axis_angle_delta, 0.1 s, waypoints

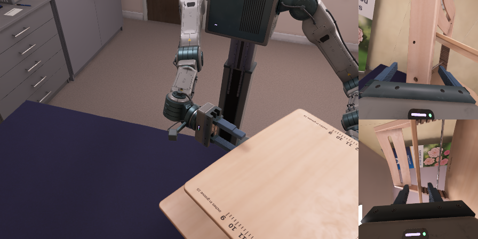R 827 211 522, 29 96 0, 0 0 -100, 50. L 689 545 429, 99 14 -4, 15 -93 35, 110. Camera 1361 282 1067, -68 -30 -67, -42 91 2

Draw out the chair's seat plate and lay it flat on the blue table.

right position: 0.9 2.4 -0.1; rotation: -0.55 -0.09 -0.83 0.2
left position: 2.4 0.2 -0.1; rotation: -0.20 0.97 0.16 0.3
